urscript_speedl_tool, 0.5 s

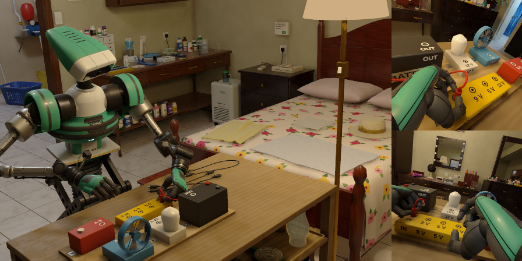R -309 721 1527, 70 72 -2, 52 -52 -68, 12, tips 17 28 106, 18 66 108, 6 43 74, -10 40 66, -21 39 60. L -160 764 1571, -64 65 -41, -51 4 86, 2, tips 20 -35 106, 19 -59 109, 6 -45 63, -10 -43 55, -22 -42 50. Camera 815, -1 31 95, 100 5 0

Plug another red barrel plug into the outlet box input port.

speedl(in_tool([0.000, 0.000, 0.000, 0.00, 0.00, 0.00]), a=5) # right
rq_move(224) # right
set_thumb([0.000, 0.000, 0.000]) # right
set_index([0.000, 0.000, 0.000]) # right
set_middle([0.000, 0.000, 0.000]) # right
set_ring([0.000, 0.000, 0.000]) # right
set_little([0.000, 0.000, 0.000]) # right
speedl(in_tool([0.014, -0.005, -0.015, 0.00, 0.00, 0.00]), a=5) # left
rq_move(255) # left
set_thumb([0.000, 0.000, 0.000]) # left
set_index([0.000, 0.000, 0.000]) # left
set_middle([0.000, 0.000, 0.000]) # left
set_ring([0.000, 0.000, 0.000]) # left
set_little([0.000, 0.000, 0.000]) # left
